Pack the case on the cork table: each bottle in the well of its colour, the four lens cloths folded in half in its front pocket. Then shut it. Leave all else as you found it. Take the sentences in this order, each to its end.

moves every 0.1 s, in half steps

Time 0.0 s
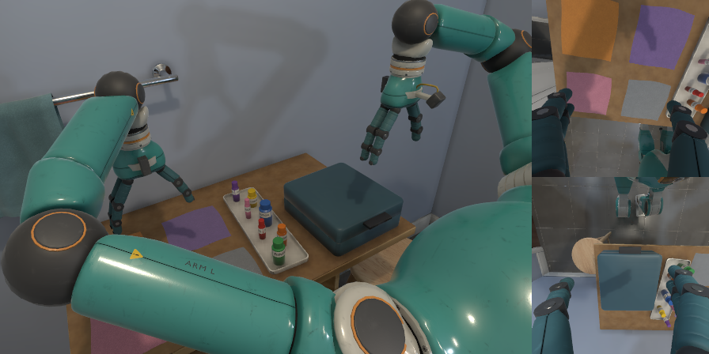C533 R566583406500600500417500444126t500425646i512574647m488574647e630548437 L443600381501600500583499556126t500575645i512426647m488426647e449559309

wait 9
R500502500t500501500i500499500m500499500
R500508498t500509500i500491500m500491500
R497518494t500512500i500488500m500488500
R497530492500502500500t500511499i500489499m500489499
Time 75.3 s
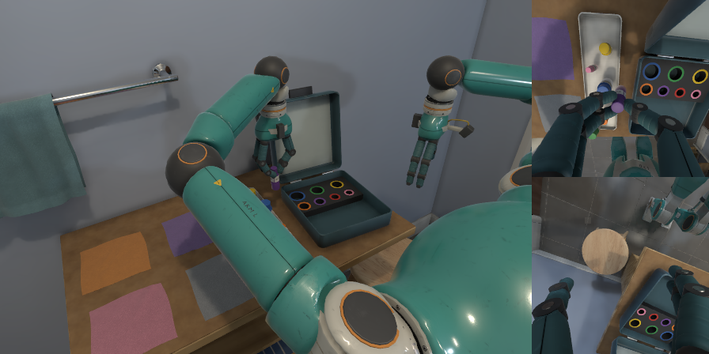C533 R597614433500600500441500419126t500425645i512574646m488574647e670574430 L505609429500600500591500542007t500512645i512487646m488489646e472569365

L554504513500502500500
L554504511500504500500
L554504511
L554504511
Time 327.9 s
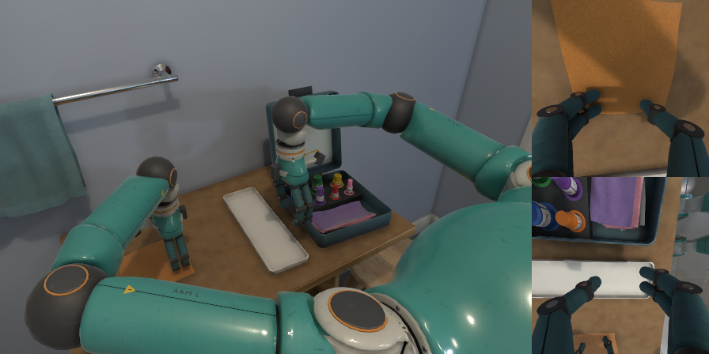C533 R512622405500600500548499412053t500464646i512535647m488535647e577580438 L443641394493599512454486588054t500536646i512464647m488466647e442582313

L531508494i500495501
L531508494
L531508492
L531508492i500496500
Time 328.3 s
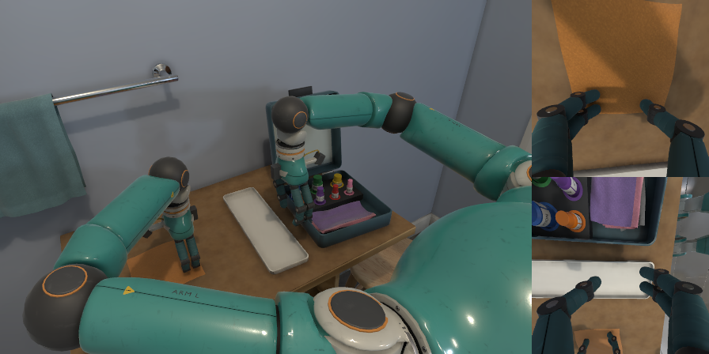C533 R512622405500600500548499412053t500464646i512535647m488535647e577580438 L449641393493599512454486588055t500536646i512464647m488465647e442581312

L529508494
L529508494i500497500m500494500
L531508494
L531506494i500498500
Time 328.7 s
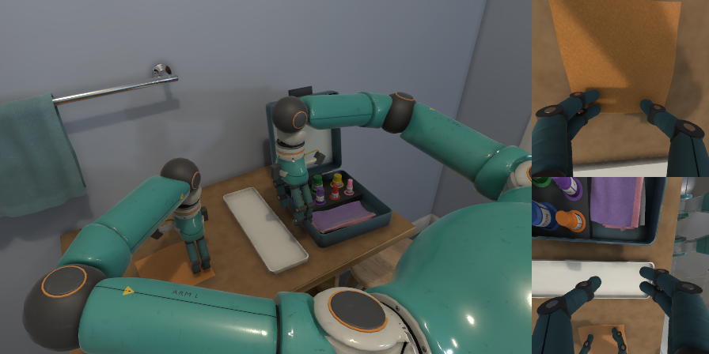C533 R512622405500600500548499412053t500464646i512535647m488535647e577580438 L455641391493599512454486588055t500536646i512464646m488464646e442581312

L531506494
L529506494i500498501
L529506494m500495501
L530506496i500499501
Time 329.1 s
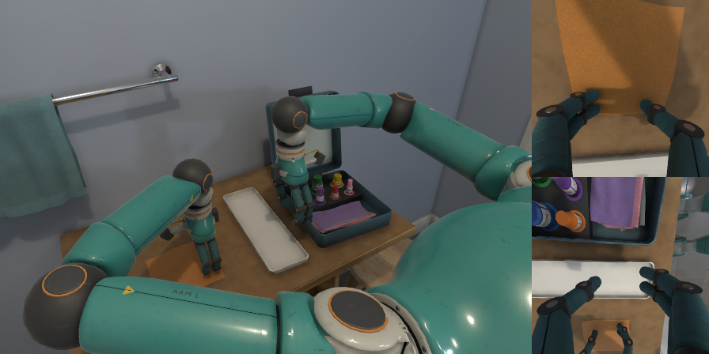C533 R512622405500600500548499412053t500464646i512535647m488535647e577580438 L461641390493599512454486588055t500536646i512465647m488464646e442581312

L530506496
L529506494m500496501
L531506494
L531506494m500496501
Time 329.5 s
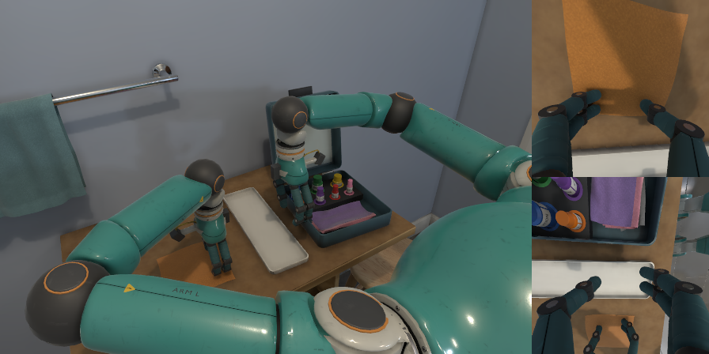C533 R512622405500600500548499412053t500464646i512535647m488535647e577580438 L466641389493599512454486588054t500536646i512466647m488464646e442581313

L531508494
L529506494i500497500m500496501
L529506494i500496500
L529508494
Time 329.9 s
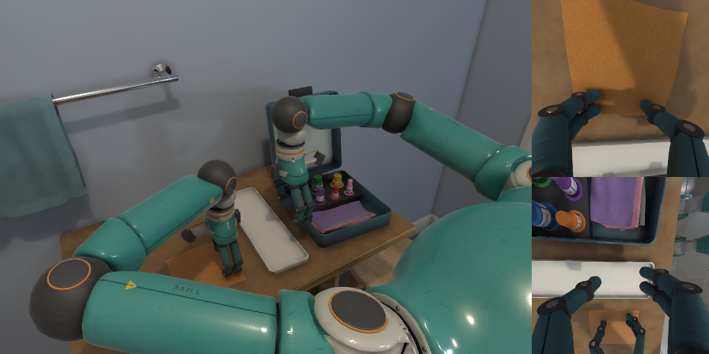C533 R512622405500600500548499412053t500464646i512535647m488535647e577580438 L472641388493599512454486588054t500536646i512465647m488465647e443581315

L531508494
L531506494
L527506494
L522508495
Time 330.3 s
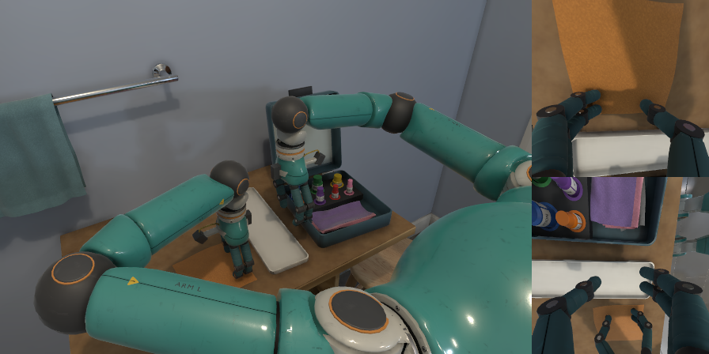C533 R512622405500600500548499412053t500464646i512535647m488535647e577580438 L478642387493599512454486588054t500536646i512465646m488466646e443581317

L518506496m500494501
L514506496i500497501
Lm500493501
hold
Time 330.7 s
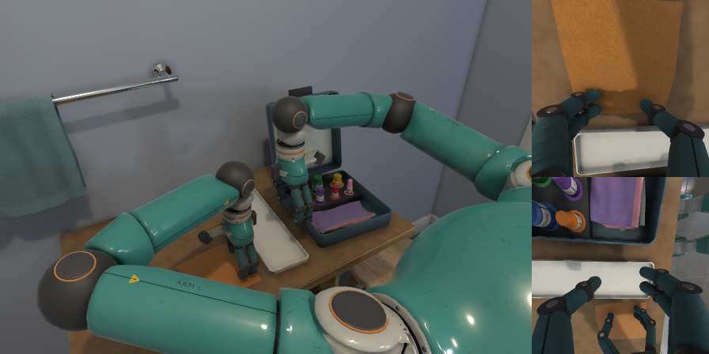C533 R512622405500600500548499412053t500464646i512535647m488535647e577580438 L480642386493599512454486588054t500536646i512465646m488466646e443581318

hold
R494502497 L504502497m500493501
R487504492 L504496497
R478508489 L497490496m500494501
R472508488e475498483 L491484495500498498500i500501500m500498500
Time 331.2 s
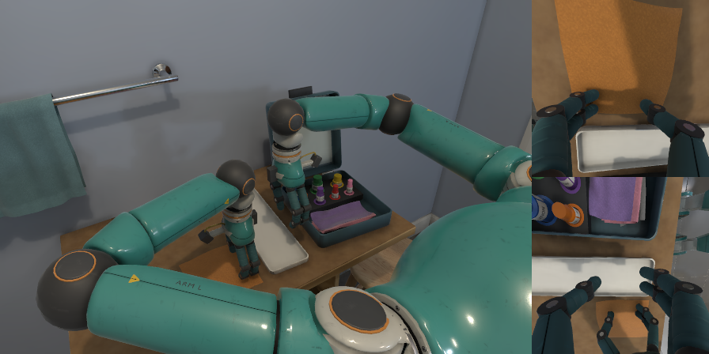C533 R509623404500600499548499412053t500464646i512535647m488535647e575581437 L480641386493599512454486588058t500536646i512462647m488460648e443581317

R470510484500498500500e475496481 L485488494498498498500m500504500
R470510484 L481494491498498498500i500502499m500505499
R468510484500498500500 L476496489495498497500
R468512484 L474498487495498497500
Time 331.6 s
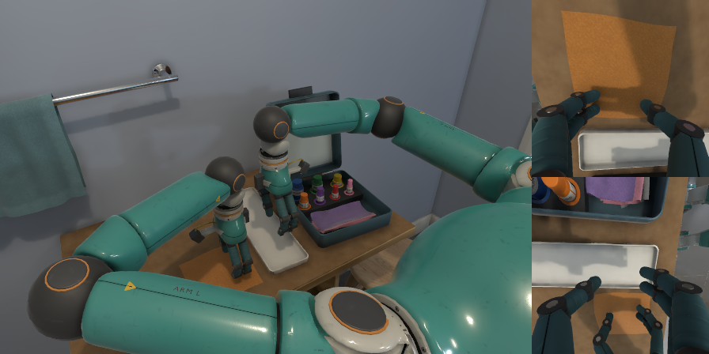C533 R502625401501600499549499413053t500464646i512535647m488535647e568581432 L476639384495599509452489587055t500536646i512464647m488464647e443580314

R468512484500498500500 L474498487495498497500m500501500
R468510484 L474498489496498499500
R468510484500498500500 L476500489496498499500
R468510484 L476500487495498497500
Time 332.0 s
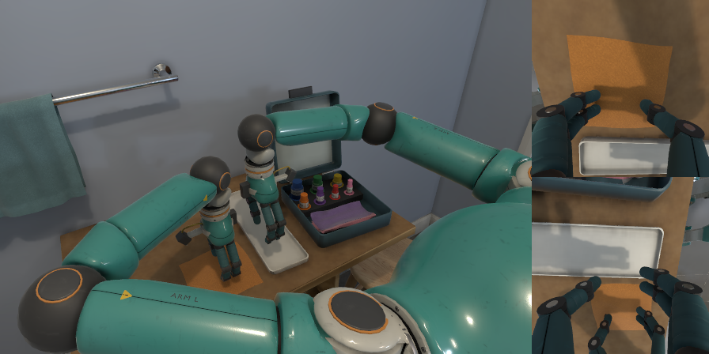C533 R495628397501600499550499413053t500464646i512535647m488535647e562582427 L471638382497600506451493587055t500536646i512465646m488465647e442580310

R468510484 L474498487495498497500
R468510484500498502500 L474498487496498499500
R468510484 L476498489496498499500
R470512484500498500500 L476498489495498497500
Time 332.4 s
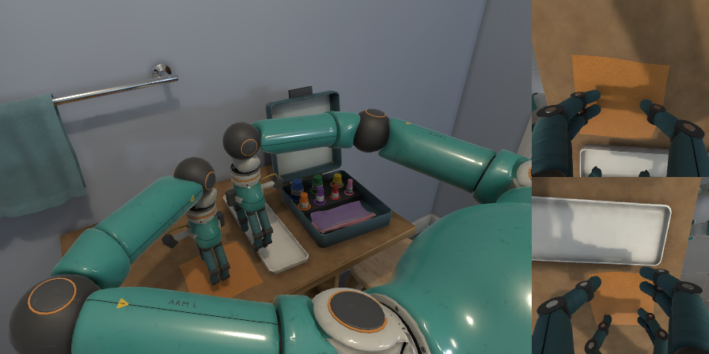C533 R488630394501600499551499414053t500464646i512535647m488535647e556583421 L465638379499600503449497586055t500536646i512465646m488465647e442580307

R472516486 L474500489495498497500
R476520487 L476500487496498499500
R482524488 L478504489498498498500
R487530492e492508489 L483510490498498498500
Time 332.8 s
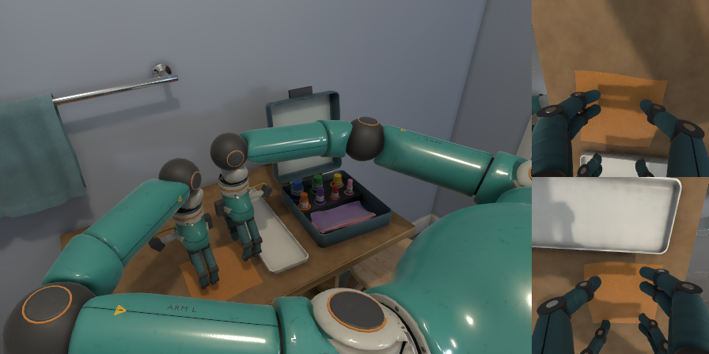C533 R483634391501600499551498414053t500464646i512535647m488535647e552585415 L460638376501600500448500585055t500536646i512465646m488465647e442580304

R489530493 L487514494
R491526495 L492516497
R493522495 L495516497
R495516497 L498512498
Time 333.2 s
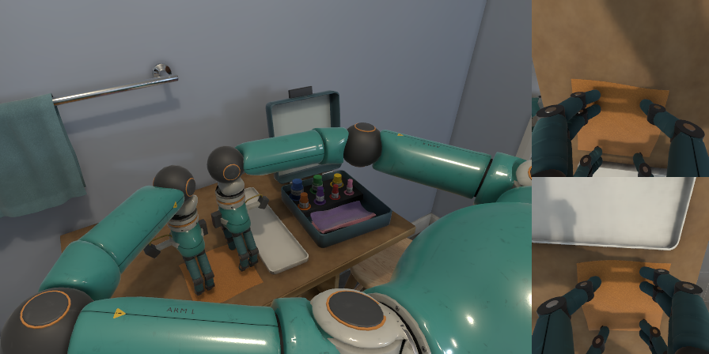C533 R481640390501600499551498414053t500464646i512535647m488535647e551588413 L458641375501600499447501585055t500536646i512465646m488465647e442581303

R498508498
L500502500
hold
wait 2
R500502500 L500502500
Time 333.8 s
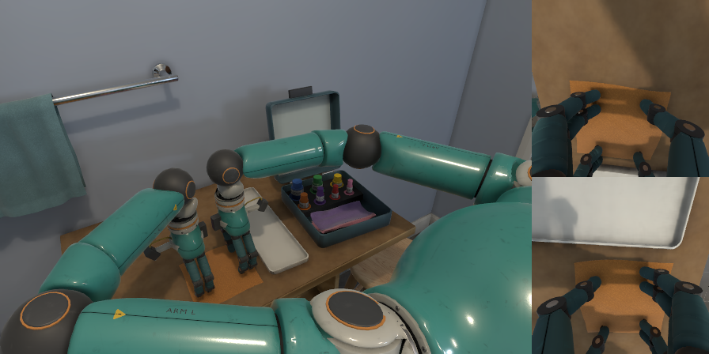C533 R480641389501600499551498414053t500464646i512535647m488535647e550588413 L458642375501600499447501585055t500536646i512465646m488465647e442581303

R500506500 L500506500
R500510500500498500500 L500508500
R500510500 L500508500
R500508500 L500510500
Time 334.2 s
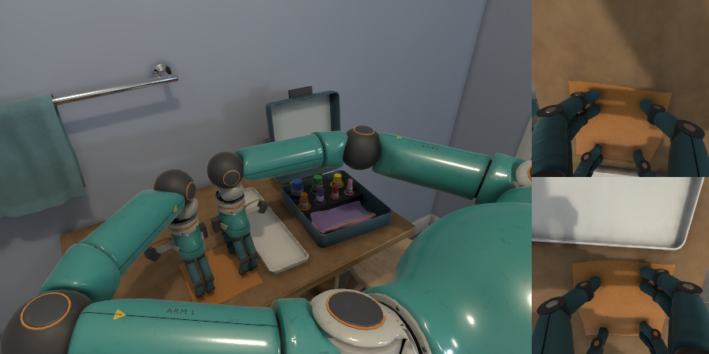C533 R480643389501600499552499415053t500464646i512535647m488535647e550589413 L458643375501600500447501585055t500536645i512465646m488465647e442581303

R500510500
Ri500501500 L500508500
Ri500501500 Lm500501500
Li500501501
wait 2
Ri500501500
Rt500499500
hold
Lt500499500
hold
Ri500502500m500501500 Lm500501501
R500508498 L502508498
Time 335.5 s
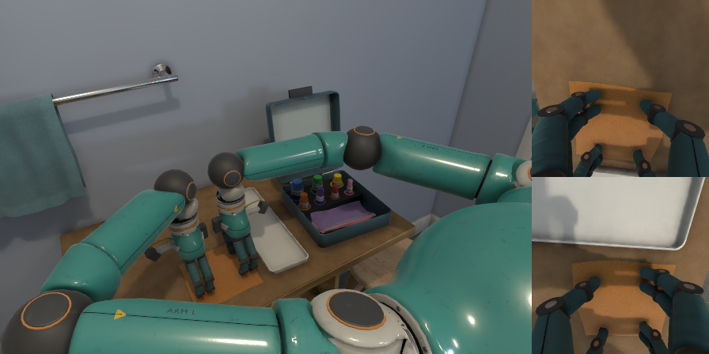C533 R480643389501600499552499415054t500464645i512535646m488535646e551589413 L458643375501600499447501585054t500536645i512465647m488465647e442581303

R501508496 L501508496
R503508494 L503508495
R503508494i500501500 L503508494i500501500m500501500
R503508494t500505499i500498500m500498500 L503508494t500496500i500503500m500503500
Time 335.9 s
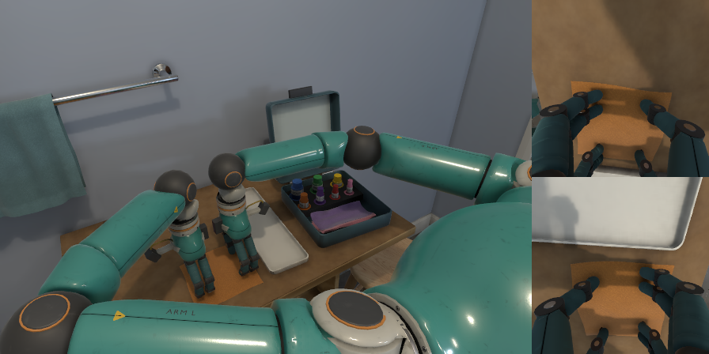C533 R481643389501600500552499415055t500462645i512534646m488533646e551589414 L458643374501600499448501585051t500536645i512468646m488468646e442581302

R503508494t500509499i500495500m500496500 L503508494t500492499i500505499m500505499
R503508494t500510499i500495500m500496500 L503506494t500490498i500505499m500505499
R503506494t500509499i500495500m500496500 L503508495t500491498i500505499m500505499
R503508495t500508499i500495500m500496500 L501506496t500493499i500505500m500505500
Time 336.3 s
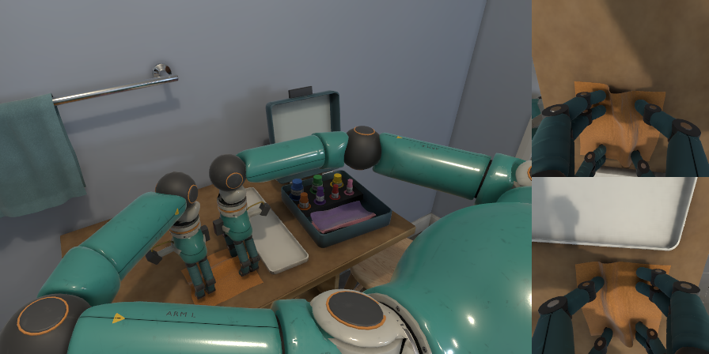C533 R481643387501600499552499415042t500470645i512529646m488528646e551589414 L459643373501600499448501585038t500528644i512473645m488473645e442581301

R503508495t500507499i500495500m500496500 L501506496t500495500i500505500m500505500
R501508496t500506500i500495500m500496500 L501508496t500496500i500505500m500505500
R501506496t500506500i500495500m500496500 L501508496t500496500i500505500m500505500
R501508496i500495500m500496500
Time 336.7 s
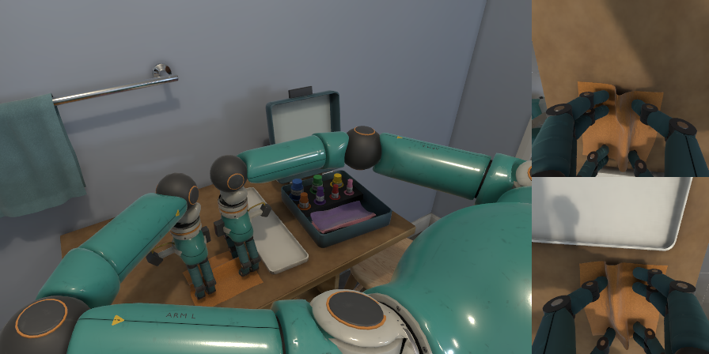C533 R482643387501600499552499415033t500474645i512524646m488524646e551589414 L460643372501600499448501585030t500523644i512477645m488477645e442581300

Rt500506499i500495500m500496500 L502508498t500498500
R502508498t500504499i500497500
Rt500503500m500499500 Lt500500501i500501501m500501501
Lt500501501
Rt500500501i500500501m500501501
L500508500
R500506500t500499501m500501501 L500508498i500499500m500499500
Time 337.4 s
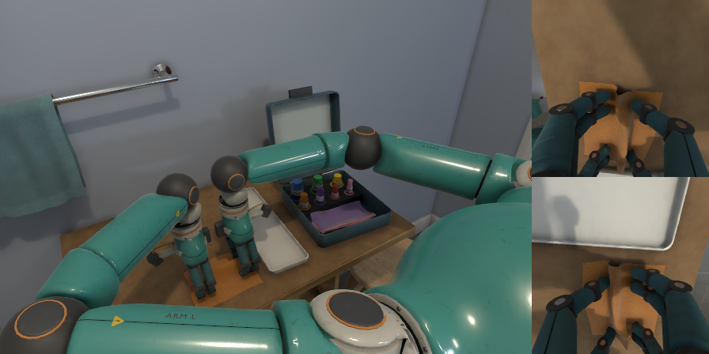C533 R482643386501600499552499415027t500477645i512522646m488521646e551589414 L460643372501600499448501585028t500523645i512479646m488478646e442581300

R502506498i500501501 L500506498t500501501
Rm500502501 L501506496m500499501
R503506495t500499501m500501501 Lt500499501i500500501m500501501
Rt500503500i500498500m500498500 L503506495t500498500i500501500m500501500
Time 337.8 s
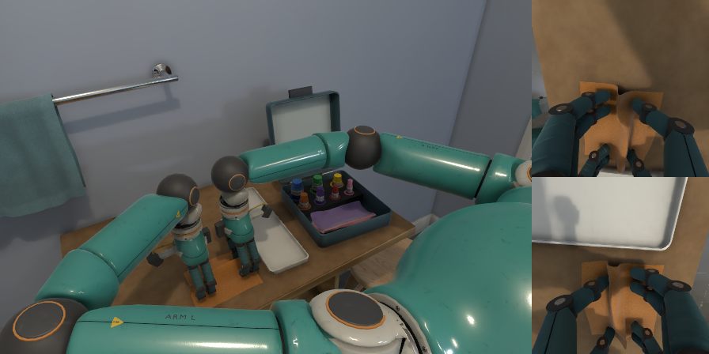C533 R482643386501600499552499415029t500475646i512522646m488521646e551589414 L460643372501600500447500585028t500524646i512478646m488479646e442581299

R503504495t500507498i500496499m500496499 L503506494t500494498i500505499m500504499
R503506495t500509497i500494498m500495498 L503506494t500491498i500506499m500505499
R503504495t500508498m500495499 L503504494t500492498
R502504498i500496499 L501504496m500503499
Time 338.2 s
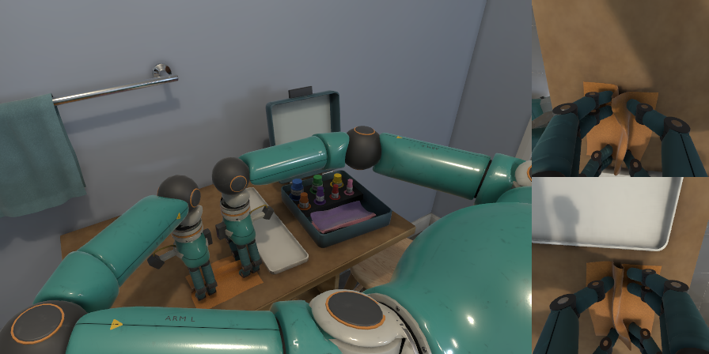C533 R483643385501600499552499415016t500484643i512516645m488516645e551590414 L461643370501600500447501585016t500516644i512484645m488484645e442580299

R502504498t500503500m500497500 L501504496t500496499i500503499m500503499
R502504498i500497500m500497500 L501504496i500503500m500503500
R502504498t500502500 L502504498
R502504498t500503500i500498500m500497500 L502504498t500497500i500502500m500502500
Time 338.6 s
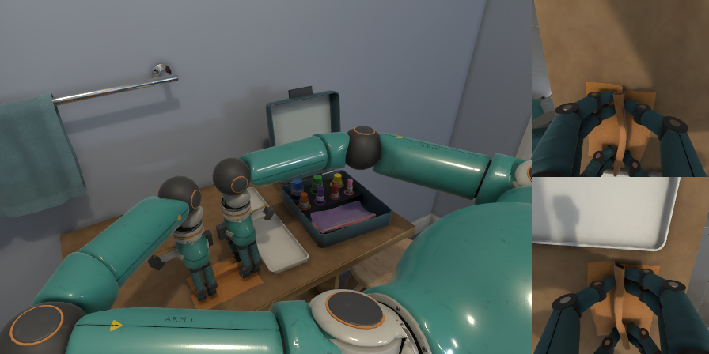C533 R483643384501600499552499415011t500485643i512514645m488514645e551590414 L461643370501600499447501585010t500514643i512487645m488487645e442580298

R501504496i500498500 L501506496i500502500m500502500
R501504496t500503500i500498500m500497500 Lt500498500i500502500m500502500
R501506496t500503499i500498500 L501504496t500497500i500502500
R501504496t500503499i500498500m500498500 Li500502500m500502500
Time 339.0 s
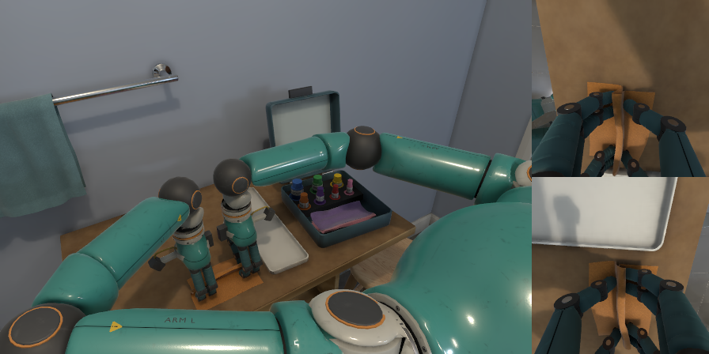C533 R484643383501600499552499415007t500487643i512511645m488511645e551590414 L461643369501600500447501585007t500512643i512489645m488489645e443580298

R503504495t500503499m500498500 L501504496i500502500m500502500
Ri500498500m500498500 L503506495t500497499i500502500m500502500
R502504498t500502500 Li500502500m500502500
Rt500502500 L501504496t500497499
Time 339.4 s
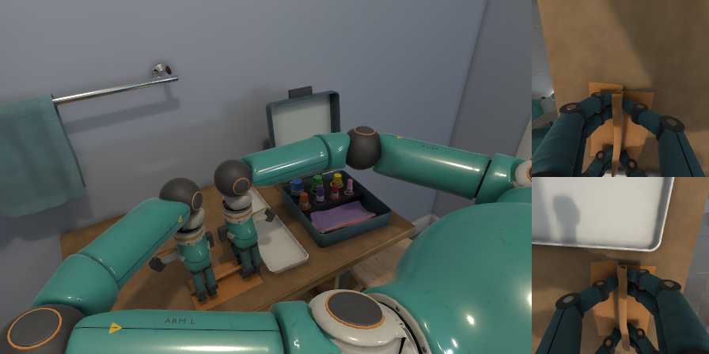C533 R484643383501600499552499415002t500489643i512509644m488508644e551590415 L462643369501600500448501585002t500510643i512491644m488491644e443580297

R500506500t500502500 Li500501500
Rt500502500i500499500m500499500 Lt500498500i500501500m500501500
R500504500t500502500 L500504500
Lt500498500
Rt500502500i500499500
Ri500499500m500499500 Li500501500m500501500
Rm500498500
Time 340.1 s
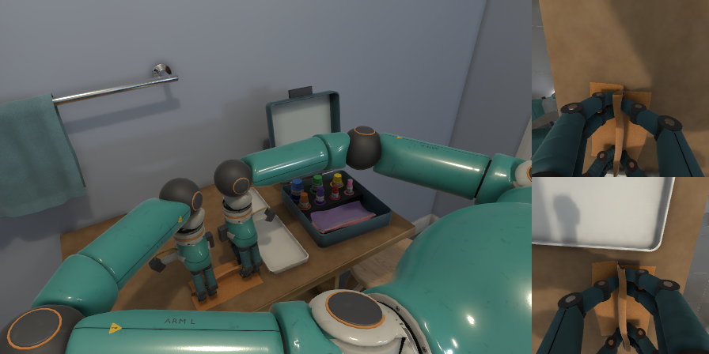C533 R484643383501600499552499415000t500491643i512508644m488508644e551590415 L462643369501600500448501585000t500508643i512492644m488492644e443580297

Rt500502499i500499500
Ri500499500 Lt500498500
Li500501500
Rt500502500i500499500
Li500502500m500502500
R500502500m500499500 L500502498
R500498500 L500500498
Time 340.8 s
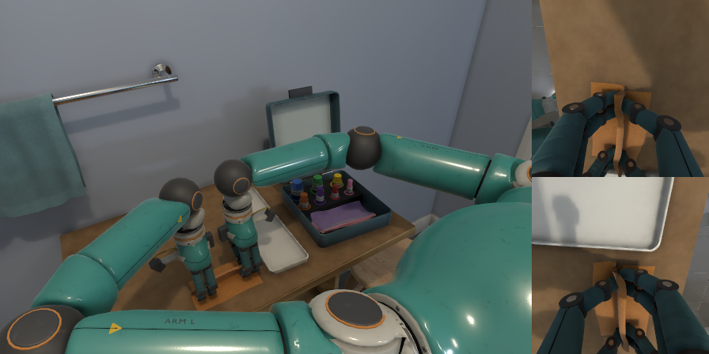C533 R484643383501600499552499415000t500492643i512507645m488507645e551590415 L462643368501600500448501585000t500508643i512493645m488493645e443580297

R500494500i500498500m500498500 L500496500t500497499i500502500
R500490500 L500490500m500502500
R500486500t500502500 L500486500
R500480500t500503499m500498499 L500480500t500497499i500503499m500503499
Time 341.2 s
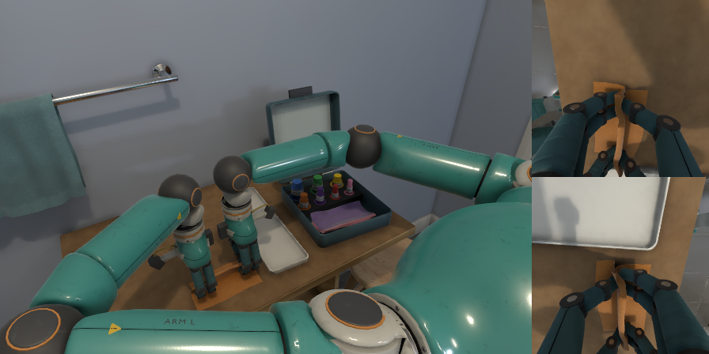C533 R484641383501600499552499415000t500492644i512507645m488506645e551589414 L462641368501600499448501585000t500507643i512493645m488493645e443580297

R500472500i500498499 L498470500
R500462502t500503499m500497499 L500462502
R505456503 L505456503
R509454507 L507454507
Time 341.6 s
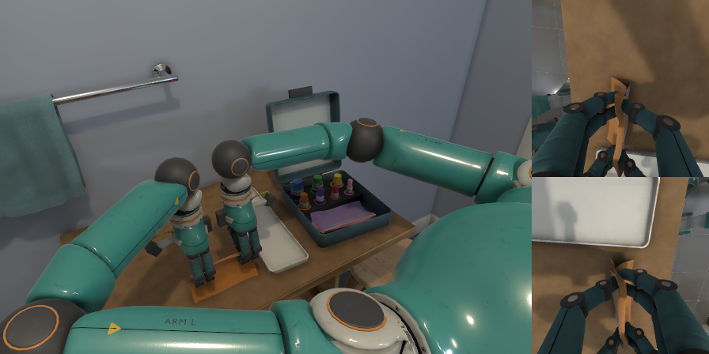C533 R485632383501600499552499415000t500493644i512507645m488506645e551585414 L462632369501600500448501585000t500507643i512493645m488493645e443578297

R514456510502502502500i500497499 L512456511502500502500
R518458516 L518460516
R525464519502502502500 L525464519502502502500
R529468522504502501500 L528466524504502501500
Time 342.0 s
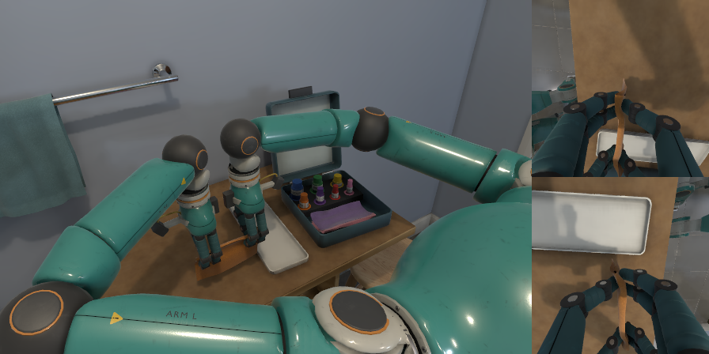C533 R489623387499600501551501414000t500492644i512506645m488506645e555580418 L467623373500600502448498586000t500507643i512493645m488493645e443576301

R532468524504502501500 L530468526505502503500
R534474526504502501500 L532474528
R534482530504502501500e533482532 L533482532504502501500e503490540
R535488532504504501500e535484534 L533490534504504501500e503492538
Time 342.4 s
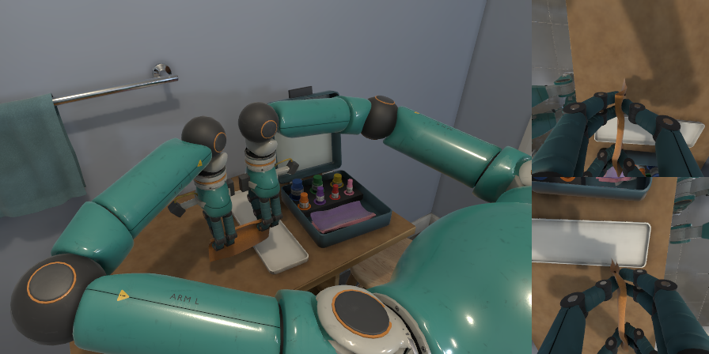C533 R497618393498600505549505413000t500492644i512506645m488506645e561577424 L474618379498600505450495586000t500507643i512493645m488493645e444575310

R537492533504504501500e537488533 L535494534505504503500e503494540
R537498535504504501500e543484534 L535498538505504503500
R537500535504504501500e547476532 L535498538504504501500
R539498535504504501500 L535498538506504501500
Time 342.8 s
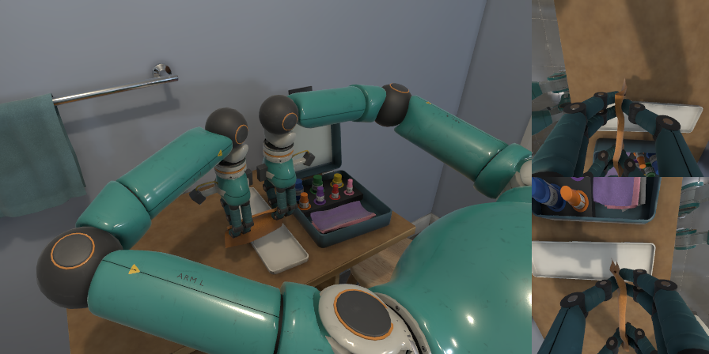C533 R505617400496600508547509412000t500492644i512506645m488506645e570572431 L482617387496600508452491588000t500507643i512493645m488493645e445573320

R539498533504504501500 L535498538506504503500
R537498535504504501500 L535498538505504503500
R537500535504504501500 L537500537504504501500
R537500535505504503500 L535500538504504501500
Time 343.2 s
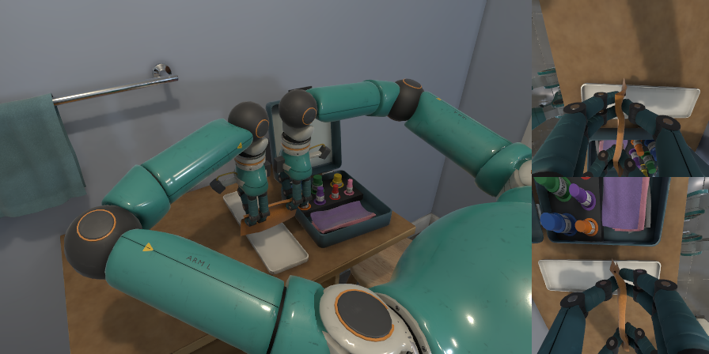C533 R514617408495599512544513411000t500492644i512506645m488506645e579572437 L490617396495599512455487589000t500507643i512493645m488493645e448573330

R537498533505504503500 L535498538504504501500
R537498533504504501500 L535498538506504503500
R537498535504504501500 L535500538506504503500
R539498535504504501500 L537500537504504501500
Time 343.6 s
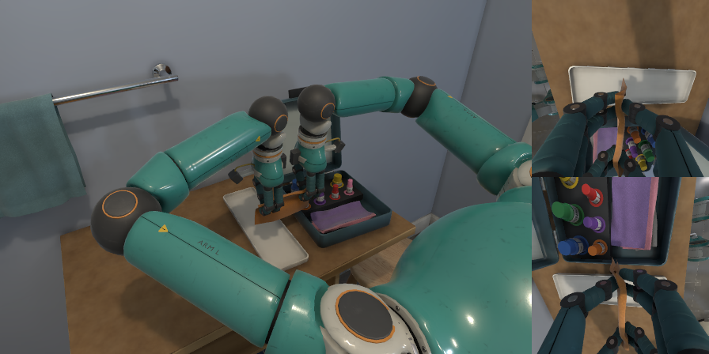C533 R522617416493599515541517410000t500492644i512506645m488506645e589573442 L498617404493599516458483589000t500507643i512493645m488493645e452573340

R541500533504504501500e551492517 L539498535504504501500
R540500529506504501500e549494515 L539498533506504503500e523492537
R542500527506502503500e546500514 L540500529506504503500e525492537
R544500524506502503500e550500513 L542502527506502503500e525492535
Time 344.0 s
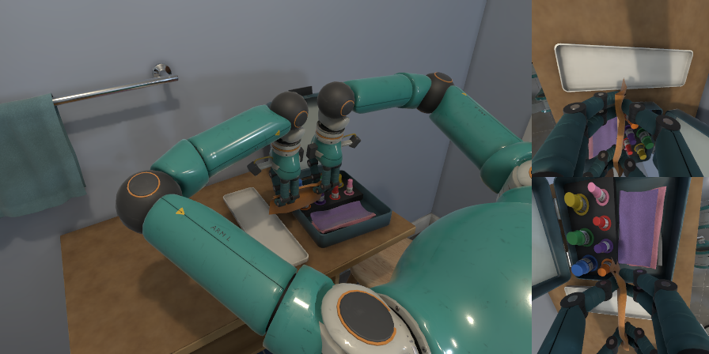C533 R531617422491598520538522410000t500492644i512506645m488506645e599572446 L507617411491598520461478590000t500507643i512493645m488493645e457572349

R546502524506502501500 L544502526506502503500
R546502524506502501500 L546502524506502501500
R545502522506502503500 L547502522506502501500
R545502522506502503500 L545502522506502503500
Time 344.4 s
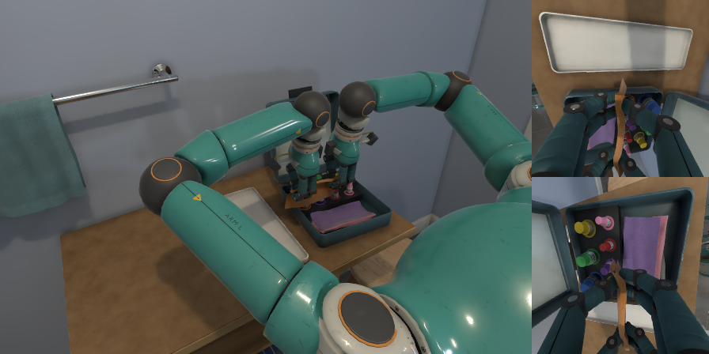C533 R541617427489596525536527411000t500492644i512506645m488506645e611572448 L517617416490596525463473589000t500507643i512493645m488493645e463571357

R547502522505502503500 L546502524506502503500
R545504522504502501500 L546504524508502503500
R541510521506502501500 L543508520
R535514517 L535514519504502501500
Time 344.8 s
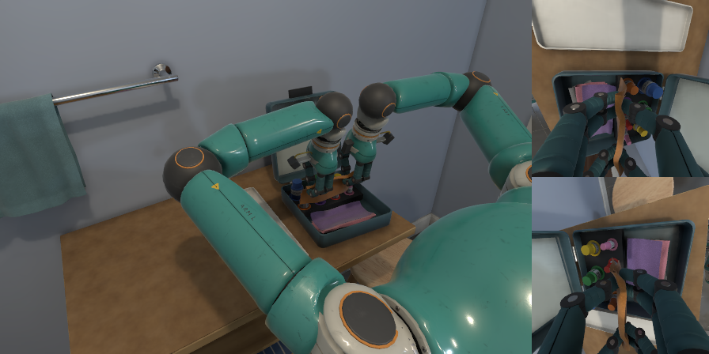C533 R551619432488595529534532412000t500492644i512506645m488506645e622573448 L526618421488595529465469588000t500507643i512494645m488493645e470571364

R528518514502500502500 L527520517504502501500
R520522511 L518522512
R511522509 L511520507
R505516505 L505516505
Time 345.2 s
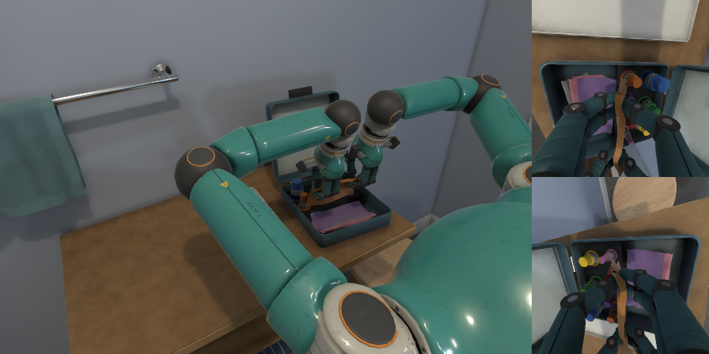C533 R555623434488595530534532412000t500492644i512506645m488506645e629576448 L530623424488594531465467588000t500507643i512494645m488493645e474573367

R502508502 L502510502
hold
hold
hold
R502502498 L500502498
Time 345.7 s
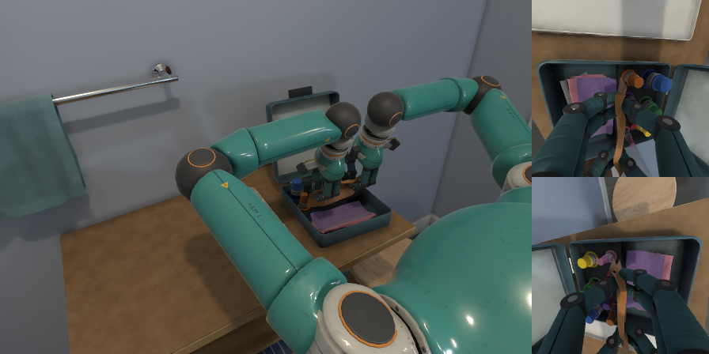C533 R555624434488595530534532412000t500492644i512506645m488506645e629576448 L530624424488594531465467588000t500507643i512494645m488493645e474574368

R503504494e502492498 L501504494
R505506491 L505506489
R505508489 L506510487500498500500
R506512487 L504512487
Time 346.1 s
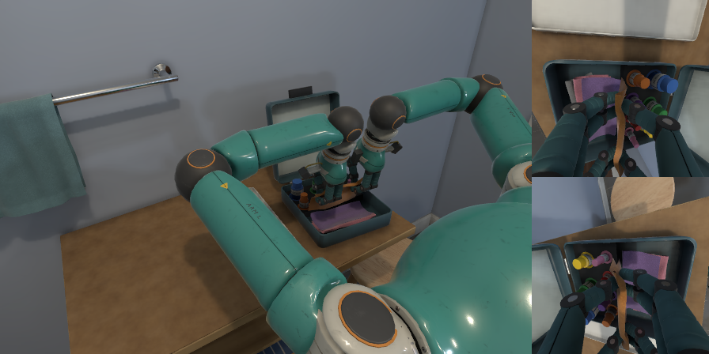C533 R556625432488595530534532412000t500492644i512506645m488506645e629576448 L531625422488594531465467588000t500507643i512494645m488493645e474574367

R506514487 L504512485498500498500
R506514487498500498500 L504514487
R504514487496500499500 L506514487496500499500
R505516489494500499500 L507514489494500499500
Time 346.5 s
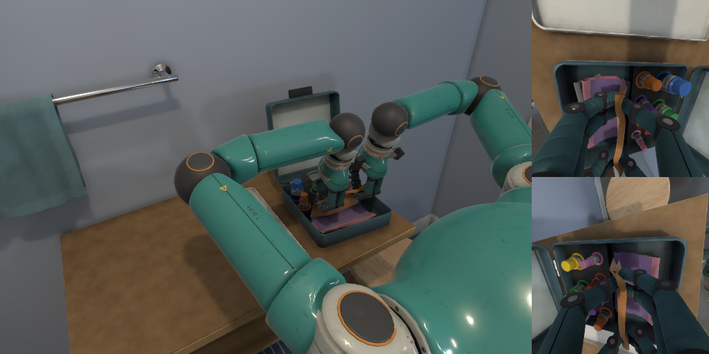C533 R557628429488595528535530411000t500492644i512506645m488506645e629577449 L532628419489595528464470588000t500507643i512494645m488493645e473576368

R507516489494500497500 L505514489494500497500
R505514489494500497500 L505516489494500497500
R505514489492500497500 L503516490492500497500
R505516489491500495500 L505516489492500497500
